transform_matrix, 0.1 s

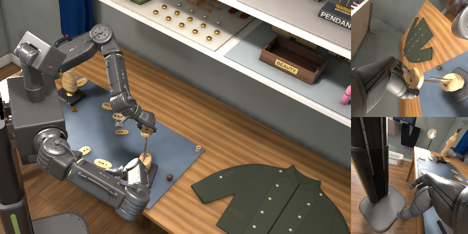R 273 -116 109, -41 -13 -90, -30 95 0, 43, tips 12 1 104, 13 77 105, 6 37 62, -8 34 55, -18 33 50. L 470 -36 319, 20 28 -94, -83 55 -1, 28, tips 12 -12 104, 12 -66 105, 5 -38 53, -9 -36 47, -18 -35 42. Base. Camera 17 -1170 1596, 32 64 -70, 93 -35 11
right matrix: -0.862 -0.297 -0.410 0.273 -0.269 0.955 -0.126 -0.116 0.429 0.001 -0.903 0.109; gripper: 0.043; thumb: 0.012 0.001 0.104; index: 0.013 0.077 0.105; middle: 0.006 0.037 0.062; ring: -0.008 0.034 0.055; little: -0.018 0.033 0.050
left matrix: -0.513 -0.835 0.199 0.470 -0.786 0.550 0.282 -0.036 -0.345 -0.012 -0.939 0.319; gripper: 0.028; thumb: 0.012 -0.012 0.104; index: 0.012 -0.066 0.105; middle: 0.005 -0.038 0.053; ring: -0.009 -0.036 0.047; little: -0.018 -0.035 0.042
base: 0.000 0.000 0.000

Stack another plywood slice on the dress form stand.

left matrix: -0.506 -0.839 0.201 0.470 -0.791 0.545 0.279 -0.036 -0.344 -0.018 -0.939 0.314; gripper: 0.013; thumb: 0.012 -0.030 0.101; index: 0.014 -0.049 0.101; ring: -0.009 -0.036 0.046; little: -0.018 -0.035 0.043
